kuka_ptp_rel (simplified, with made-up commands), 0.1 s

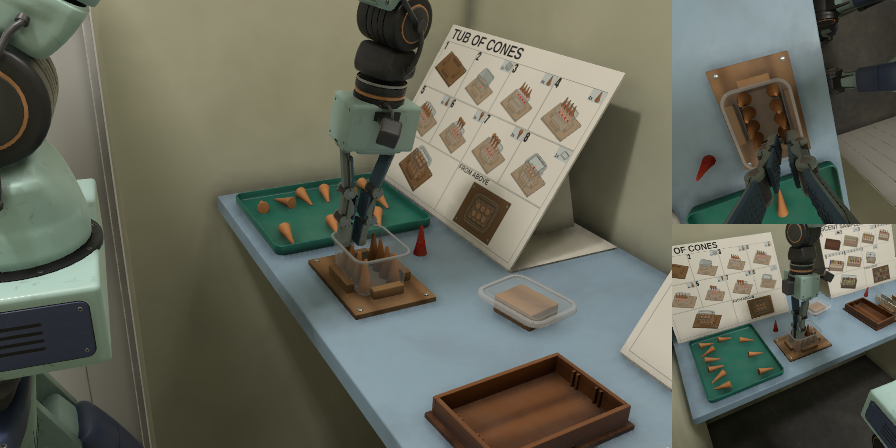R joints 2 33 23 114 -8 43 -71, 415 145 70, -15 7 -99, -98 -10 14, 10. Torso joints 345. Camera 128 -667 476, 28 86 -42, 95 -31 0

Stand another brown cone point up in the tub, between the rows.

PTP_REL {A1 0.31, A2 -0.96, A3 0.37, A4 -0.11, A5 0.39, A6 1.05, A7 -0.20}
